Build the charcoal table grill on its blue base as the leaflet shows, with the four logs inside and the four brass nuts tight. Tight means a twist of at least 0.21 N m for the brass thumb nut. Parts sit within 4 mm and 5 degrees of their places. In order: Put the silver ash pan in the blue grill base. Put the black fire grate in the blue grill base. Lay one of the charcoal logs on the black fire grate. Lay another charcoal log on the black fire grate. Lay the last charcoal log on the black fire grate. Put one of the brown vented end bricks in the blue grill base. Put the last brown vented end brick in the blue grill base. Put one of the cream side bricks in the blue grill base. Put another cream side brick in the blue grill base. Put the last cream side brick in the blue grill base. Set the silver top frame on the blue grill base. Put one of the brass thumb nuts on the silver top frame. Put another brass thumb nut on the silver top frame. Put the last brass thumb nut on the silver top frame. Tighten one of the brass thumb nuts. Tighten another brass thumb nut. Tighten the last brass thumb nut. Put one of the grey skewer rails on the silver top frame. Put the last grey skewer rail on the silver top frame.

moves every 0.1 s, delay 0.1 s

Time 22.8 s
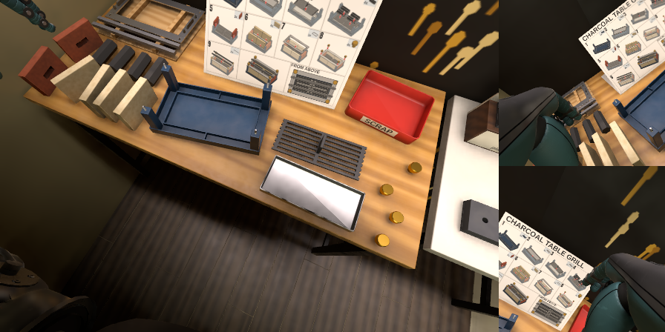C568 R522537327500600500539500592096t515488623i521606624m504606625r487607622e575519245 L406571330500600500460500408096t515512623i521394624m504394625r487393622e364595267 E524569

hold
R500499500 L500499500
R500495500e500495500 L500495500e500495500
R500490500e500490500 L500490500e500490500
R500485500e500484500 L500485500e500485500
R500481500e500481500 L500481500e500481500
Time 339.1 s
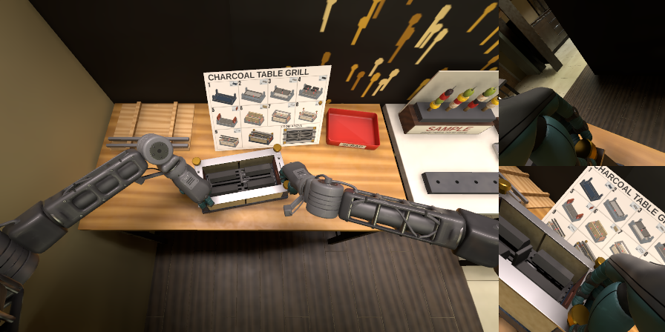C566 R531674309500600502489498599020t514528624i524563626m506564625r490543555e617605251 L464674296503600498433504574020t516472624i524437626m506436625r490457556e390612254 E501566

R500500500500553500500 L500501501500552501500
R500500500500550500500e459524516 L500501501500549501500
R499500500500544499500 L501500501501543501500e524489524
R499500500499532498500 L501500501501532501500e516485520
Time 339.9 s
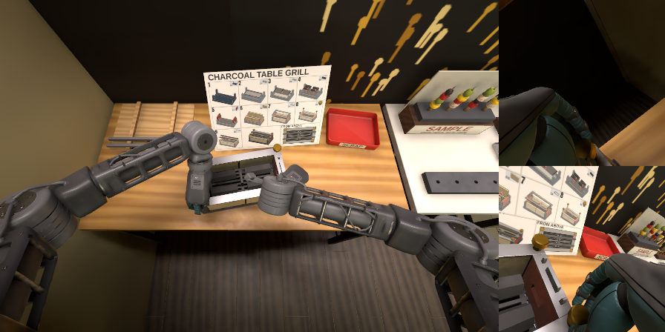C566 R531674309502600502567497574020t514528624i524564626m506564625r490543555e598617257 L464674296500600497510503599020t515472624i524437626m506436625r490457556e404606269 E501566

Rt502510498i499494499m500496499 L500501500501499500500t501490497i499507498m500504498
R500500500500496500500t500501500i500499500m500499500 L500501500501495500500t500499500i500501500m500501500
R500500500500481500500t500498500i500502500m500502500e516488499 L500500500500481500500t500502500i500498500m500498500
R500500500499466500500t500496500i500504500m500504500 L500501500500466500500t500504500i500496500m500496500
R500501500499456500500t500496500i500504500m500504500 L500501500500456500500t500505500i500492500m500494500r500501502
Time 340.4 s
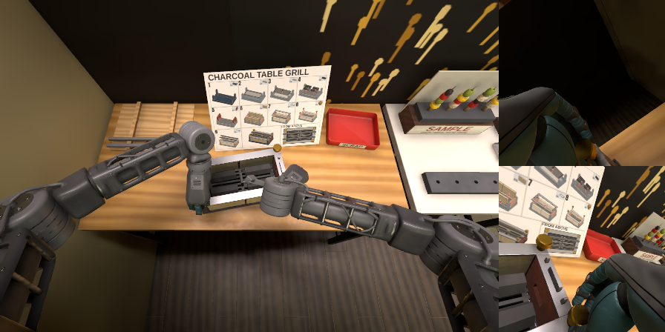C566 R530674309502600502553497585024t514526624i524566626m506566625r490543555e604613257 L464674296500600497492503600024t515474624i525435626m507434625r490457556e399607265 E501566

R501501499500451500500e539472487 L499500500500451500500t500503500i499493499r500501505e467502474
R501500499500448500500t500499500i500503500m500502500r500498504 L499500500500448500500t500501500i499497499m500498500r500502506
R501499500499448500500t501500500i500502499r500497506 L499500500500448499500r500501506
R501500500499450501500r500498508e524468493 L500500499500450499500i500501500r500501504
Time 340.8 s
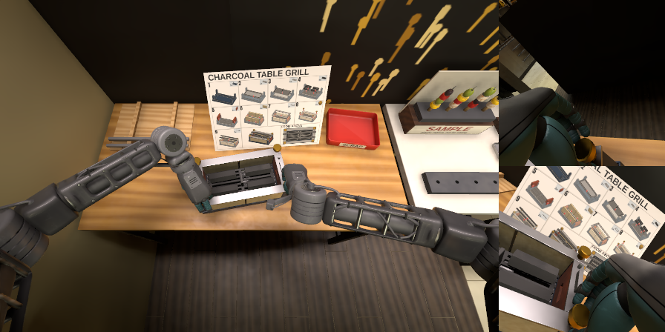C566 R530675309501600502484498599031t514523624i524570626m506569625r490542558e619602252 L464674296501600498428503570033t515477624i524429625m507429625r490459562e386608253 E501566

R501500501500452501500 L500500499501452500500r500500503
R501499501500459501500r500500504 L500500500501459500500t500499500
R501499501500468501500 L500500499500468499500
R501499502499472501500 L500499500500473499500
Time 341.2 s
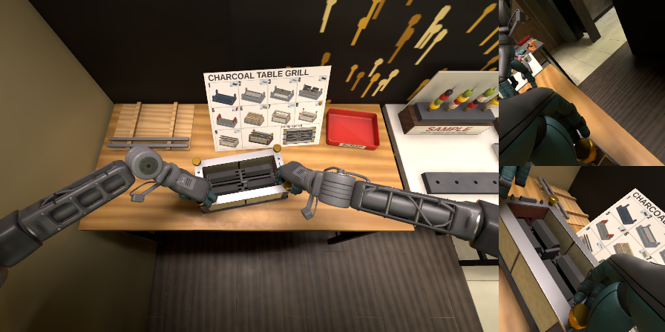C566 R530674308499600502429498571032t515523624i524571625m506570625r490540565e621589251 L463673297502600499401502515032t515477624i524430625m507429625r490460566e374605244 E501566

R501500501499474500500r500500501 L500500499501474499500e487492486
R500499501500475500500 L500500500501475500500
R500500501500476500500 L500500499500476500500e493501485
R500500502500477500500 L501500499500477499500e497510481
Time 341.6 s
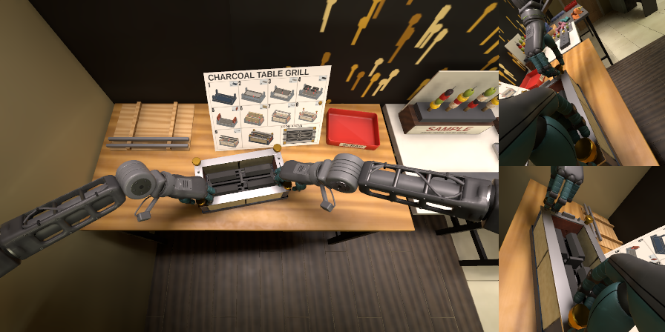C566 R531674309498600501408498539032t515523624i524571625m506570625r490540566e620582259 L464674296503600500403503476032t515477624i524430625m507429625r490460566e372604236 E501566

R500500500499477500500e496516500 L501500499500477500500e500515479
R500500499499473500500e495527496 L500500499500474500500e503519477
R500500500500466500500e488531500 L501501499500467500500
R499501500500460500500 L500502499500461501500e510526477
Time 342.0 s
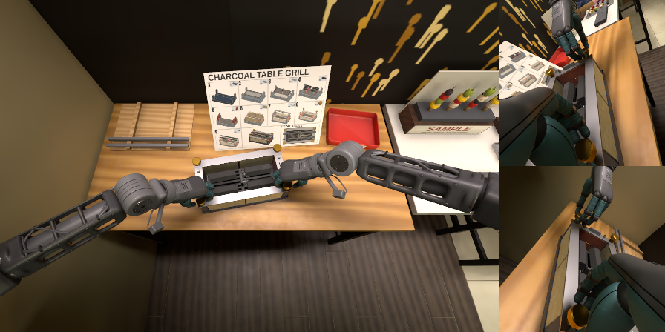C566 R531674310498600500400498503032t515523624i524571625m506570625r490540566e617591259 L464674296503600501418503442032t515476624i524430625m507429625r490460566e372611227 E501566

R500500500500455500500 L500500501500455501500
R500499501500451500500 L501500501501450500500
R500500500499449500500 L501499500501448500500
R500500501500448499500e455499528 L501500500500448501500
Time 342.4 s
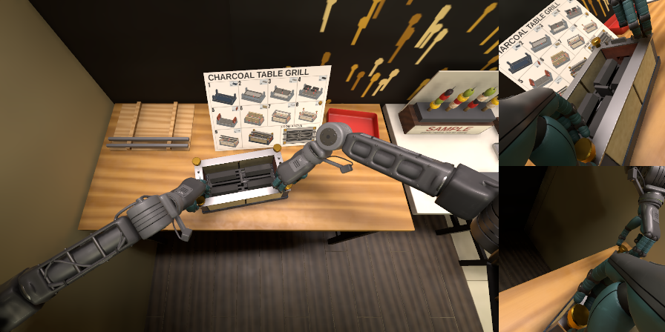C566 R531674309497600498420497440032t515523624i524571625m506570625r490540566e603596268 L464674296502600502472503404032t515476624i524430625m507429625r490460566e383627218 E501566

R500500501500448499500 L501500501500447501500
R500500502500448499500e455493522 L501500500500448501500
R500501500500453499500e461490518 L501500499500454501500
R500500501501461499500 L501500500500461501500
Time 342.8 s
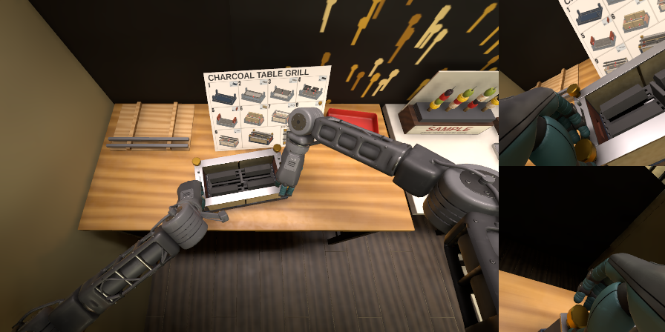C566 R530674309498600496473496404032t515523624i524571625m506570625r490540566e589595276 L464674296501600503537502407032t515476624i524430625m507429625r490460566e401640216 E501566

R501500501501476498500 L502500500500476501500
L502500499499491501500
R500500501
R500500501500500500500
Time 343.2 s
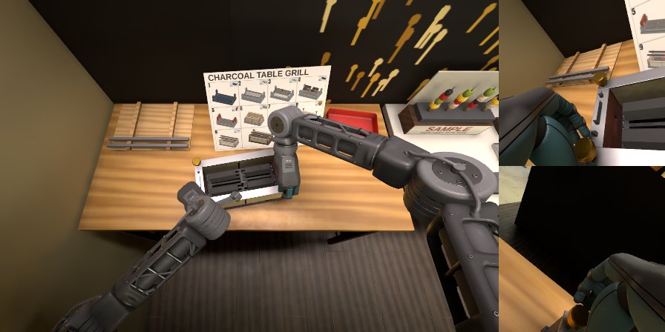C566 R530673309500600497509497400032t515523624i524571625m506570625r490540566e580591278 L463672297500600502567502426032t515476624i524430625m507429625r490460566e413644218 E501566

hold
hold
Rt500504500i500496500m500495500 L500500501t500495500i500504500m500504500
Lm500505500
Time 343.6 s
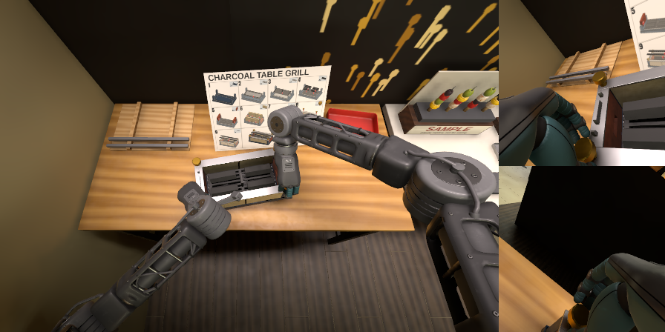C566 R530673309500600496509496400030t515524624i524570625m506569625r490540566e580591278 L463673297500600502567502426030t515475624i524431625m507431625r490460566e413644218 E501566

R500500500501501500500t500504500i500496500m500495500 L499500501500501500500t500495500i500504500m500505500
R500500500501504500500t500504500i500496500m500495500 L499500500500504500500t500501500i500504500m500505500
R500500500500516500500t500499500i500496500m500499500 L499500500500515500500t500501500i500504500m499500500
R500500500500529500500i500498500e520502494 L500500500500529500500i500504500m500499500e463487497
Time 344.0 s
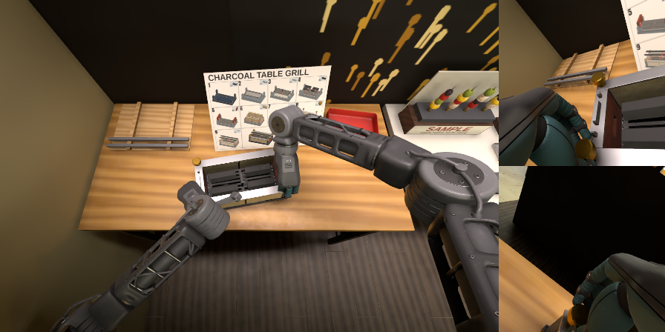C566 R530673309500600497499497400023t515526624i524565625m506565626r490540566e582592277 L463672297500600502560502420024t515474625i524436625m506435626r490460566e409643218 E501566

R500500500500541500500t501507498i499498499m500495498r500500499 L500500500500542500500t500494499i499500500m500502499
R500500500500549500500t501514497i499495498m500492497r500500497e540502483 L500500500500549500500t501487497i499504499m500507498r500500498
R501500500500552501500t502519495i498491497m500490496 L499500499500552500500t501480495i499507498m499509497r500500497
R501500500500553501500r500500497 L499500500500553499500t500481494i499508497m500509497e444454510
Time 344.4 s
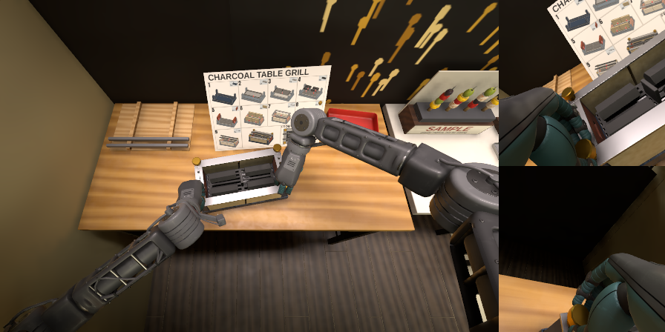C566 R531674310499600498439498421021t514528624i524564625m506564625r490540564e598594272 L464674296500600502499502400021t517472624i524436625m506436625r490460564e389632217 E501566

R500500500500553501500m500490496r500500497e544497473 L499500500500553499500t499481494i499509497m500509497r500500497
R500500500501552500500r500500497 L499500500500552499500r500500497
R501500499501548501500r500500497 L499500500500548499500
R501500499500543501500e527486481 L499500500499543499500r500499497
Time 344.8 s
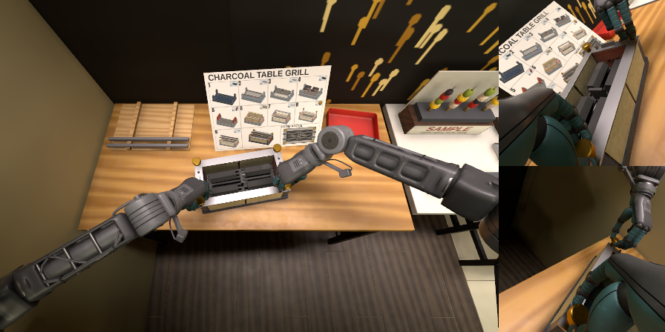C566 R531674310498600500402498483020t515528624i524564625m507564625r490540560e615592261 L464674296502600502431503427020t516471624i524436625m506436625r490460561e374614225 E501566

R501500499500538501500r500501497 L499500501499538499500
R500500500500533500500 L500500501500533499500e498484521
R500500499500529500500 L500500501500529499500m499510496r500499498
R500500499500527500500r500501499e508501491 L500500501500528500500
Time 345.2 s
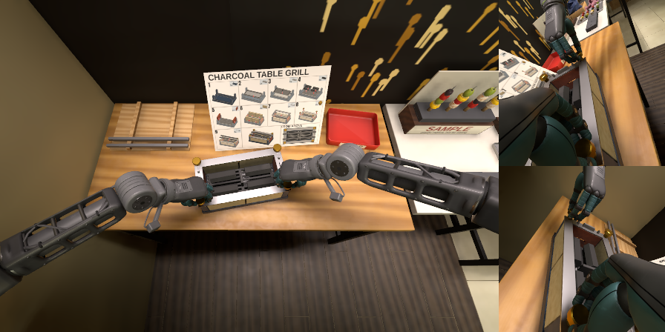C566 R531674309498600500405498532020t515528624i524564625m507564625r490541557e620585258 L464674296503600501405503468020t516471624i524437625m506436625r490458558e372607233 E501566

R499500498500527500500t501512497i499495499m499493498e509520482 L500500501500528500500
R499500499500529500500t502514496i499494498m499492497r500501499e508533476 L500500501499530500500r500499499
R500501499500532500500t503516495i499493498m500491496r500501499e504535476 L500500501499532500500
R500501500500535500500t504518495i499492498m500490496 L500500501500534500500
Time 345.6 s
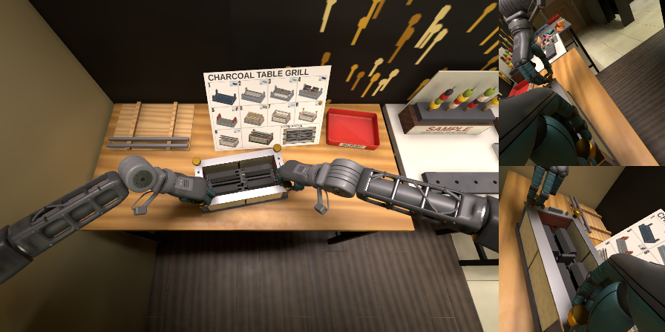C566 R531674309499600501426498568020t514528624i524564625m506564626r490543556e623596249 L464674296503600500401503511020t516471624i524437625m505436625r490457556e377609240 E501566

R500501500501540500500 L500500501500540500500
R500500500501546500500 L500500501500546501500
R499500500500550500500 L501500501500550501500t498482494
R499500500500552499500e468534508 L501500501500552501500e534497538
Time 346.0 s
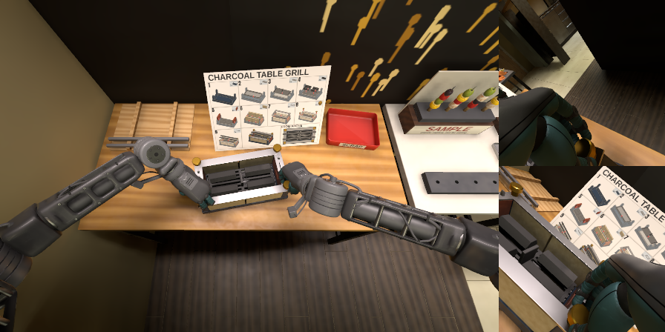C566 R531675309499600502481498598020t514529624i524564625m506564626r490543556e618609246 L464674296503600499426503568020t516471624i524437625m505436625r490457556e387611252 E501566

R499500500500553499500 L501500501499553501500
R499500500500553499500e456530514 L501500501499552501500
R500500500500548499500e458522515 L501500501500547501500
R499500500500539499500 L501500501500538501500e521488521
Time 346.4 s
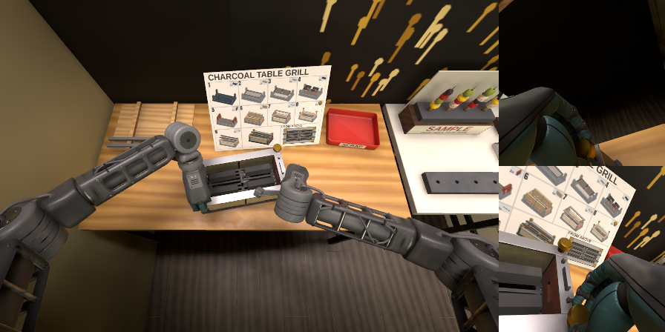C566 R531674309500600502551498586020t514528624i524564625m506564626r490543556e602621251 L464674296501600497490503599020t516471624i524437625m505436625r490457556e400609265 E501566

R500500500500523499500 L501500501500523501500
hold
R500500499499502499500
Rt504515496i499494498m500492497
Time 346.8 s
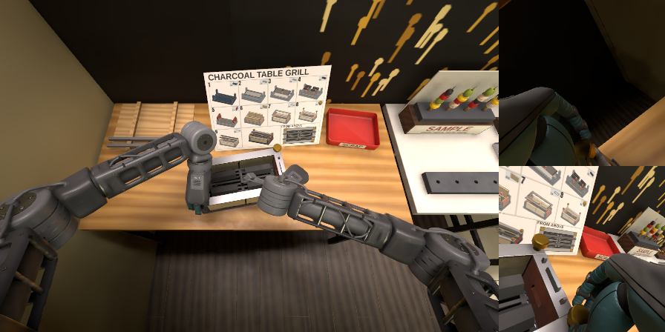C566 R531674309501600502567498574020t514528624i524564625m506564626r490543556e596623252 L464674296500600497510503599020t515471624i524437625m505436625r490457556e403606268 E501566

Rt503512497i499495499m500493497
R500500500t502509498i499496499m500494498 Lt499487496i499506498m500508497
R500500500500499500500t500503499i500498499m500498499 L501500500500499500500t500495499i500502499m500503499
R500500500500495500500t499499500i500501500m500501500 L501500500500495500500t500501500i500499500m500499500
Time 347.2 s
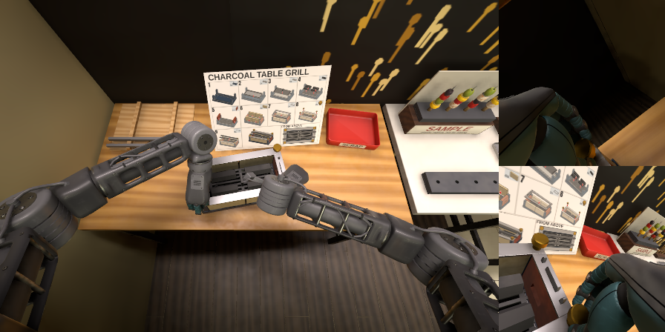C566 R531674309502600501567498574021t515528624i524565625m506564626r490543556e596623252 L464674296500600497510503599021t515472624i524436625m505436625r490457556e404606268 E501566

R500500500500481500500t500497500i500503500m500503500 L500500500500482500500t500503500i500497500m500497500
R500500500500466500500t500495500i500505500m500505500e531481496 L500500500500467500500t500504500i500496500m500496500
R501501500500456500500t500495500m500506499r500498504 L499500499500455500500i500497500
R501500500500451500500t500498500m500504499r500497506 L499500500500450500500t500502500i500497500m500497500r500501502
